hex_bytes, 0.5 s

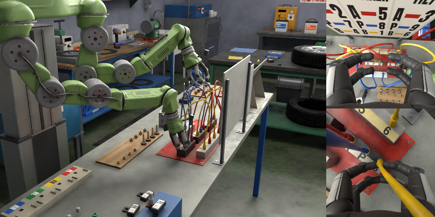R 83 675 1381, 26 96 6, 24 0 -97, 9, tips 18 -13 131, 18 12 131, -18 4 129, -18 -6 129. L 185 419 1520, 44 88 -21, -43 0 -90, 27, tips 18 22 131, 18 -21 130, -18 -21 130, -18 21 130. Base. Camera 720, 0 34 94, 100 -1 0

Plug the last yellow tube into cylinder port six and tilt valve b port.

8017FC7FC7E76497FDFFF8008008008008008008008008008008008008017FB802800800800C8A800800800800800800800800800800800800800800800
